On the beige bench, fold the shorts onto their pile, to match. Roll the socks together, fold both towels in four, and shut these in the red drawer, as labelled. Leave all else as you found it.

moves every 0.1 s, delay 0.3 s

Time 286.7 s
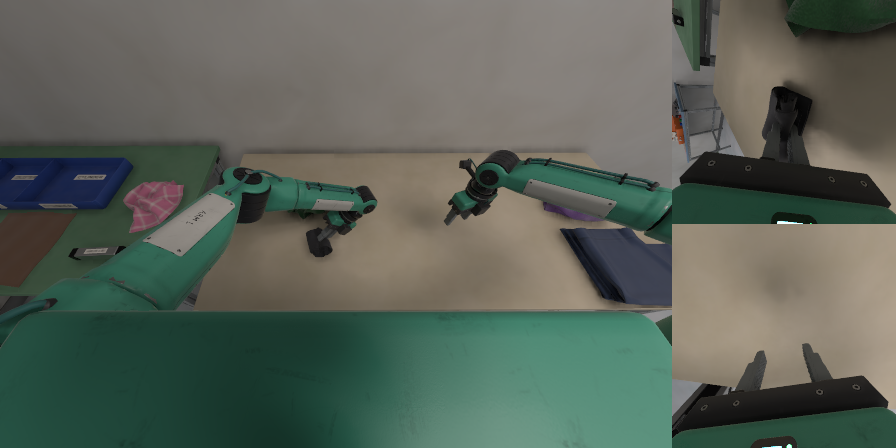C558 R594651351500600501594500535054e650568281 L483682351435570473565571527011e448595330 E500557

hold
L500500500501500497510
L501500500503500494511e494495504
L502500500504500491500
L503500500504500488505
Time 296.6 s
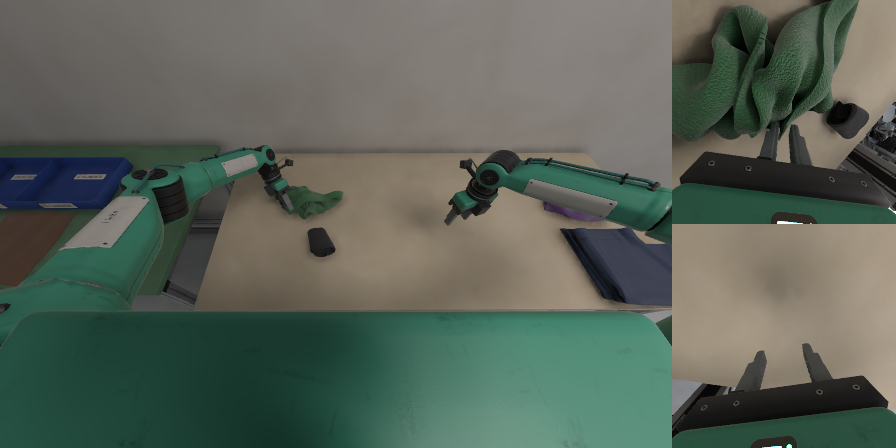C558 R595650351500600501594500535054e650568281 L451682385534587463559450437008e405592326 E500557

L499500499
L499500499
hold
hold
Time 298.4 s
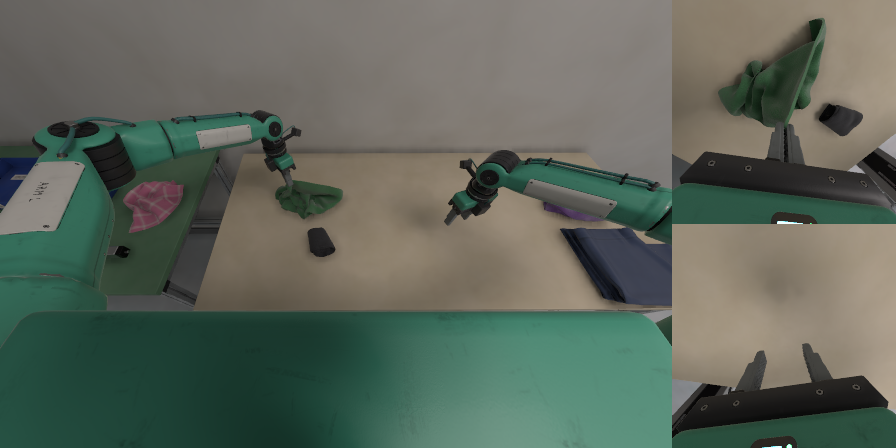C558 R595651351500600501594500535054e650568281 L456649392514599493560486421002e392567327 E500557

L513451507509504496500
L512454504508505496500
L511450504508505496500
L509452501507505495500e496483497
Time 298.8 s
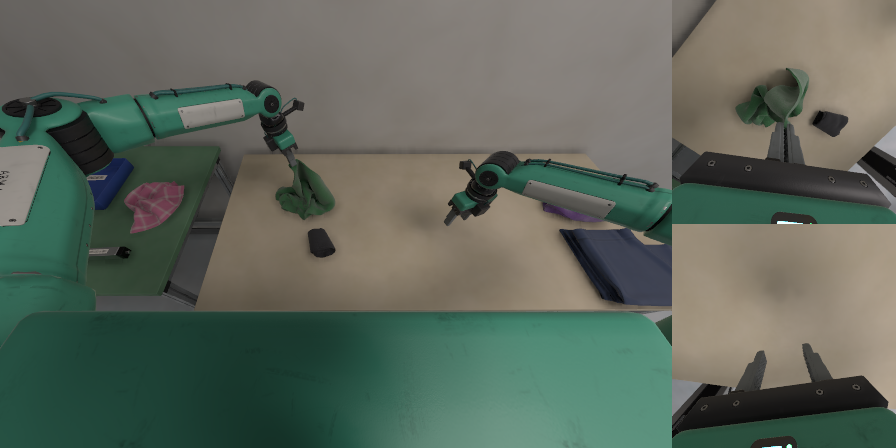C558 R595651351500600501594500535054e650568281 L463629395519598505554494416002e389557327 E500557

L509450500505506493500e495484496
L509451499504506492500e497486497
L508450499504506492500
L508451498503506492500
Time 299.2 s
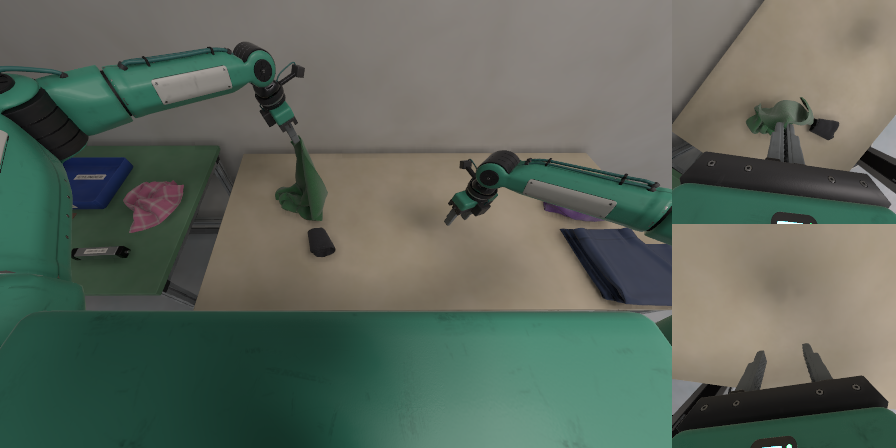C558 R595651351500600501594500535054e650568281 L468607397526595514548500412002e387549325 E500557

L507450498503506492500
L506452498504505492500e499489498
L505460498503505493500e500489498
L503474498502503496500e502495500
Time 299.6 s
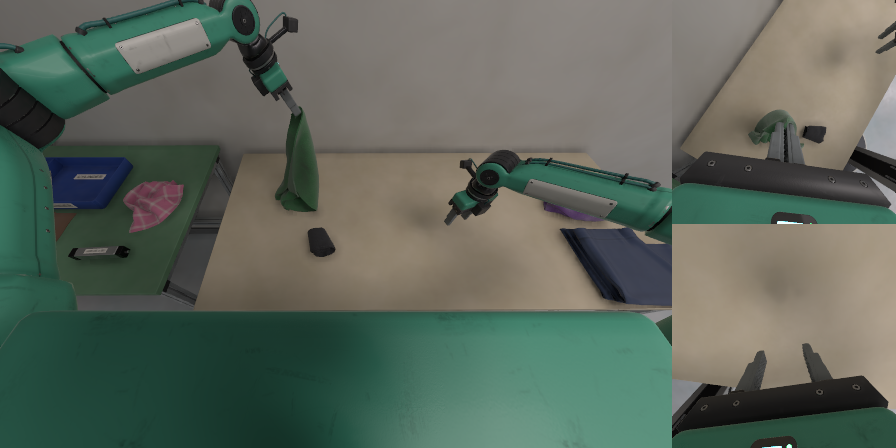C558 R595650351500600501594500535054e651568281 L472585397539591516539500408002e384543323 E500557

L501487499501502498500e502500501
hold
L499499499
hold
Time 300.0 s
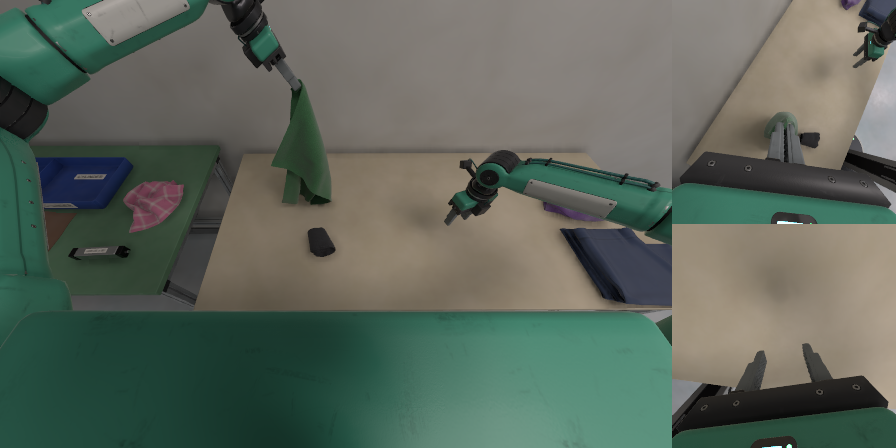C558 R595650351500600501594500535054e651568281 L474570397547587517534500406002e384539322 E500557

hold
hold
hold
hold
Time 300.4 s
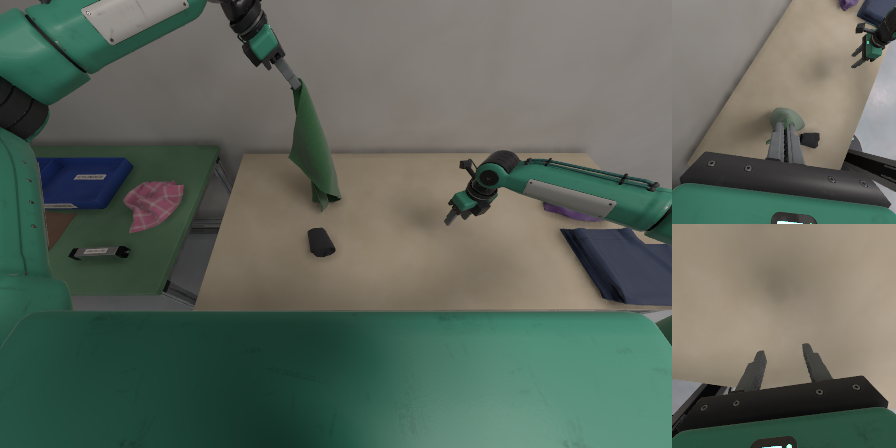C558 R595651351500600501594500535054e651568281 L474571397547586517534500406002e384539322 E500557

hold
hold
hold
hold
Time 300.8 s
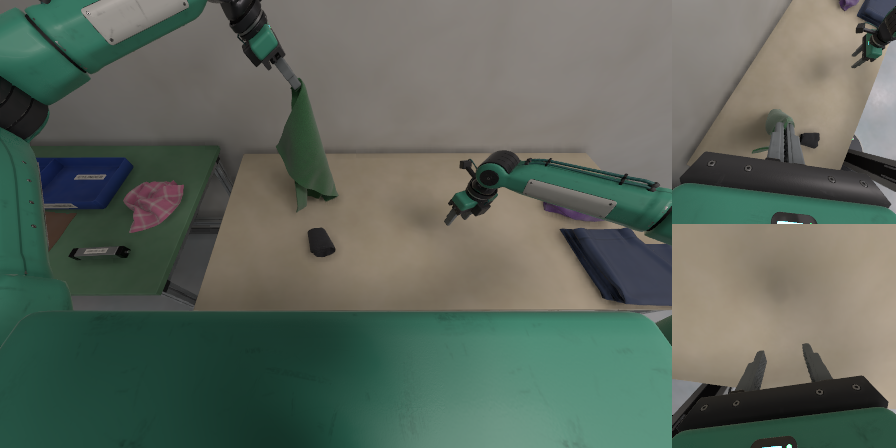C558 R595651351500600501594500535054e650568281 L474571397547586517534500406002e384539322 E500557

hold
hold
hold
hold
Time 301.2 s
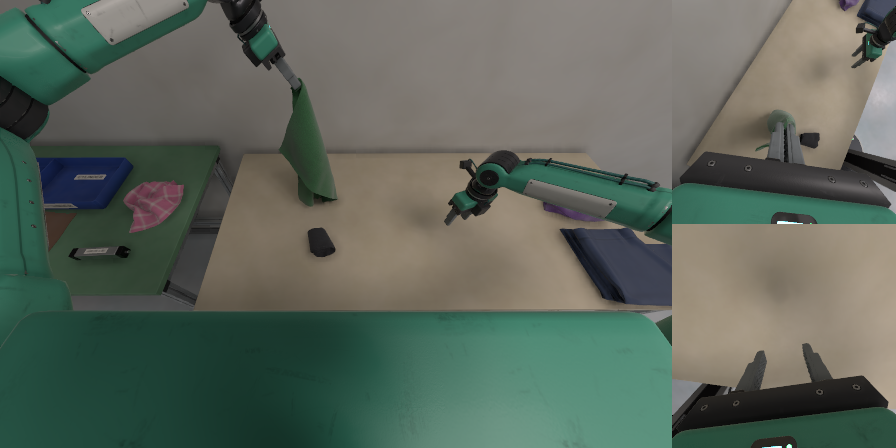C558 R595651351500600501594500535054e650568281 L474571397547586517534500406002e384539322 E500557

hold
hold
hold
hold
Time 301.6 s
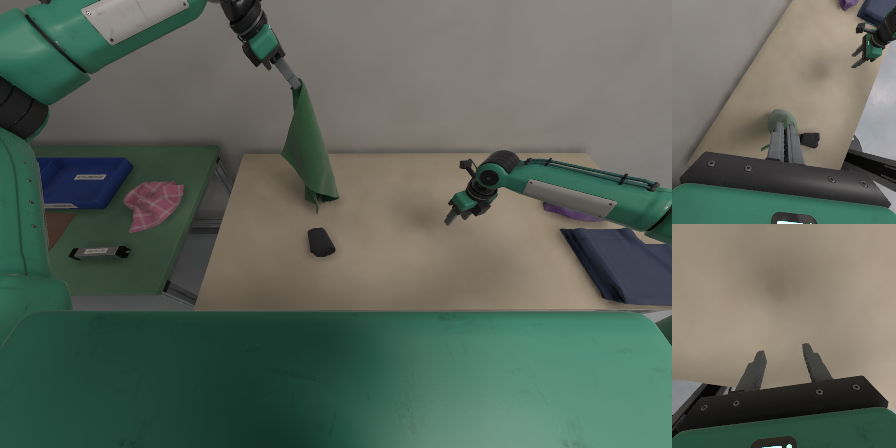C558 R595651351500600501594500535054e650568281 L474571397547586517534500406002e384539322 E500557

hold
hold
hold
hold
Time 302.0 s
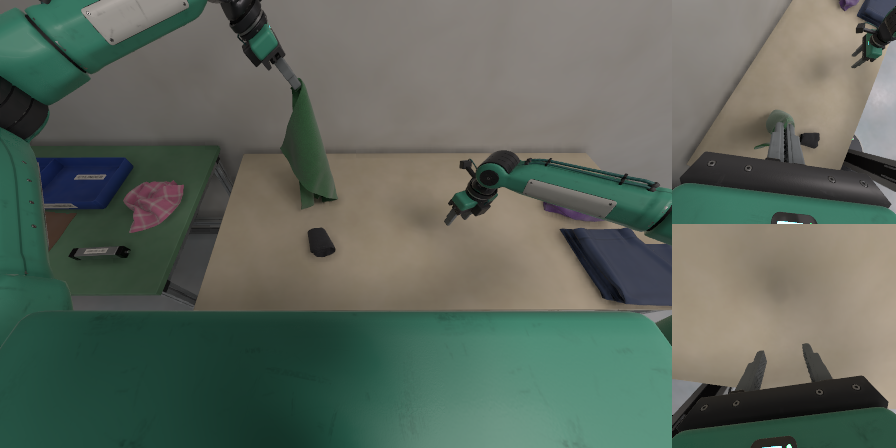C558 R595651351500600501594500535054e650568281 L474571397547586517534500406002e384539322 E500557

hold
hold
hold
hold
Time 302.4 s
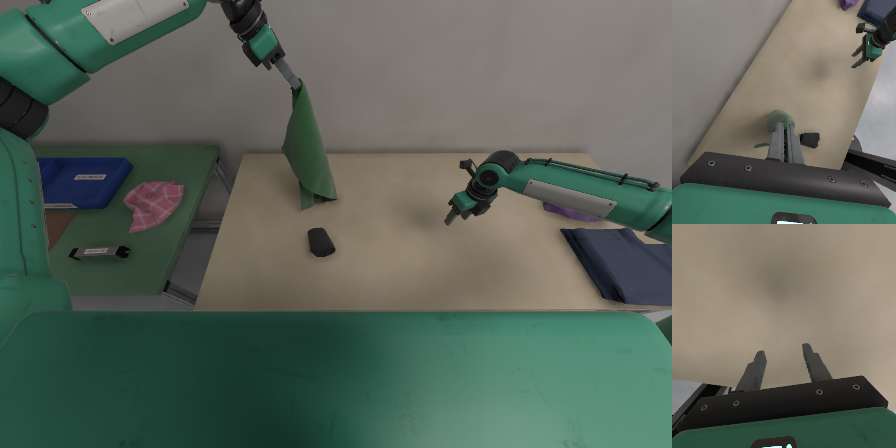C558 R595651351500600501594500535054e650568281 L474571397547586517534500406002e384539322 E500557

hold
hold
hold
hold
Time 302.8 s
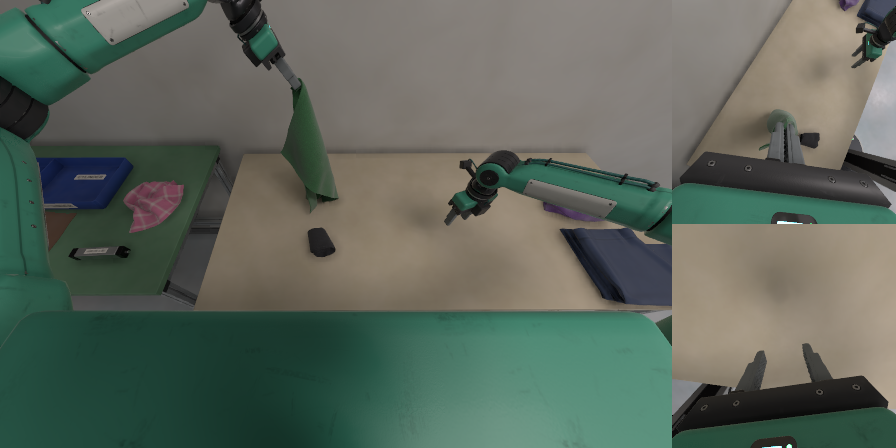C558 R595651351500600501594500535054e650568281 L474571397547586517534500406002e384539322 E500557

hold
hold
hold
hold
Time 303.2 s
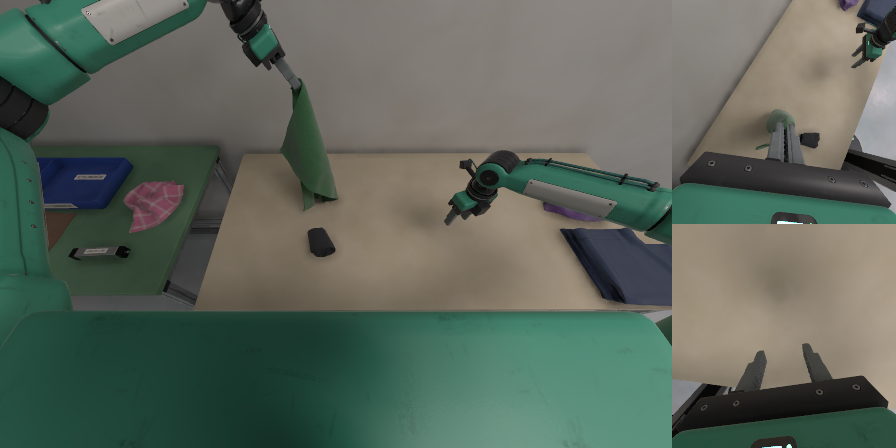C558 R595651351500600501594500535054e650568281 L474571397547586517534500406002e384539322 E500557

hold
hold
hold
hold
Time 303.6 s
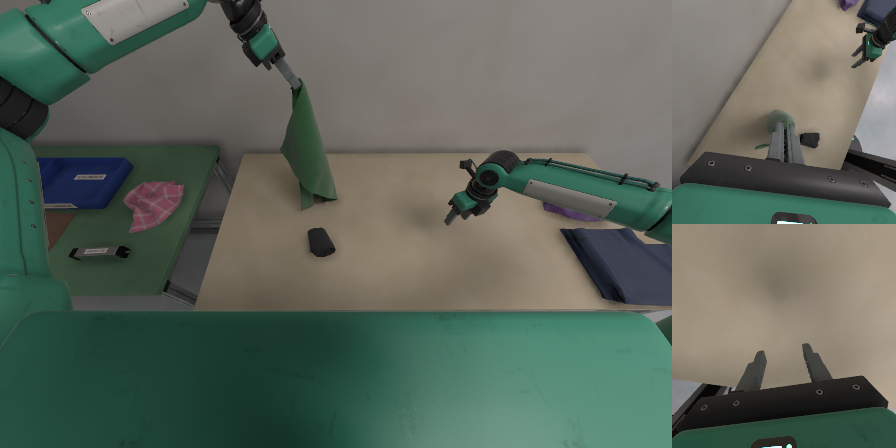C558 R595651351500600501594500535054e650568281 L474571397547586517534500406002e384539322 E500557

hold
hold
hold
hold
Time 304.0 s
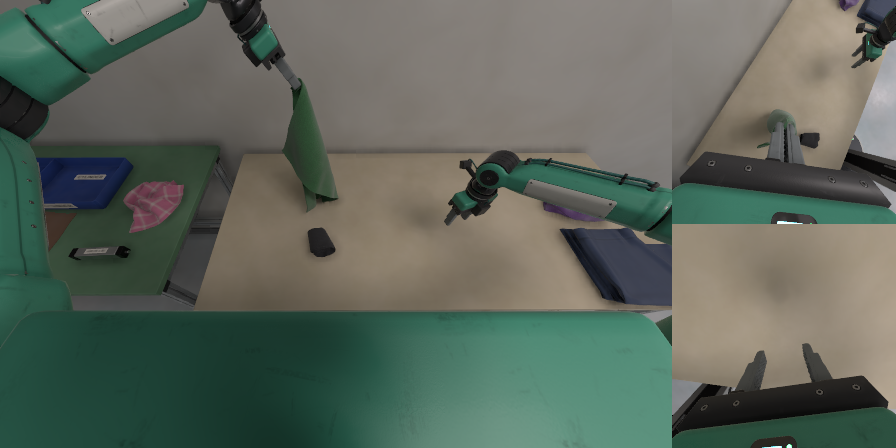C558 R595651351500600501594500535054e650568281 L474571397547586517534500406002e384539322 E500557

hold
hold
hold
hold
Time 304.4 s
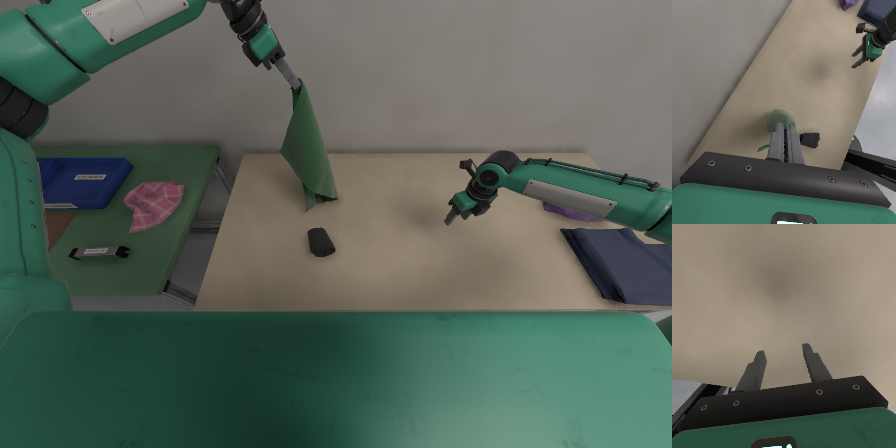C558 R595651351500600501594500535054e650568281 L474571397547586517534500406002e384539322 E500557

hold
hold
hold
hold
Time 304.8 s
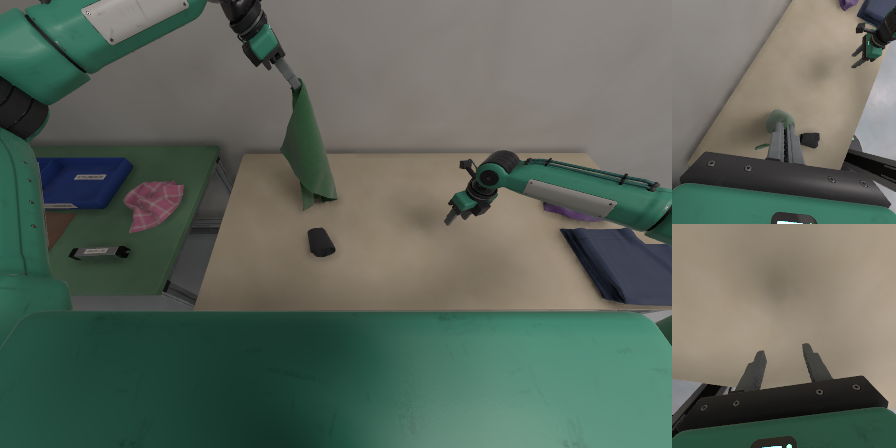C558 R595651351500600501594500535054e650568281 L474571397547586517534500406002e384539322 E500557

hold
hold
hold
hold
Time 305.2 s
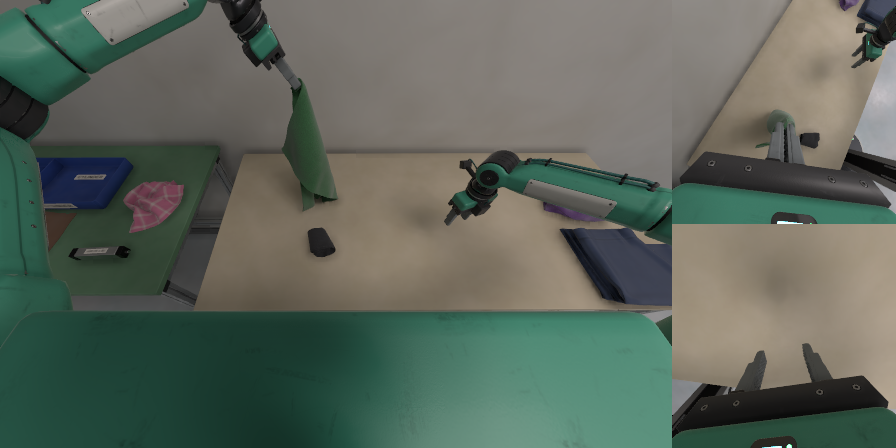C558 R595651351500600501594500535054e650568281 L474571397547586517534500406002e384539322 E500557

hold
hold
hold
hold
